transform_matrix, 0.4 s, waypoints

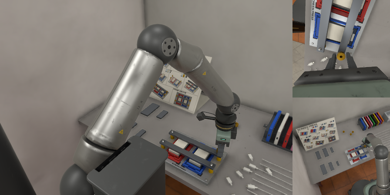R -111 -496 69, 0 0 -100, 35 -94 0, 32. Camera -318 177 757, 54 -64 -55, -79 -62 -5
matrix: 0.935 0.354 -0.002 -0.111 0.354 -0.935 -0.001 -0.496 -0.002 0.000 -1.000 0.069; gripper: 0.032

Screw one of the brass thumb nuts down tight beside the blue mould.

matrix: 0.980 -0.201 -0.002 -0.112 -0.201 -0.980 0.001 -0.496 -0.003 0.000 -1.000 0.069; gripper: 0.020
